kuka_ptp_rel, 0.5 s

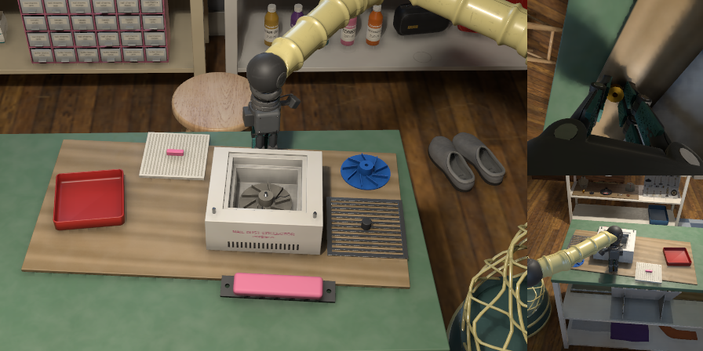R joints 98 32 82 91 96 86 -137, 811 -85 31, 1 -1 -100, -26 97 -1, 23. Torso joints 441. Base. Camera 717 1304 1332, 5 -71 -70, -100 -8 2

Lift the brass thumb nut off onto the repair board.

PTP_REL {A1 -0.02, A2 0.03, A3 0.02, A4 0.03, A5 -0.02, A6 -0.07, A7 0.02}
GRIP(42.3)
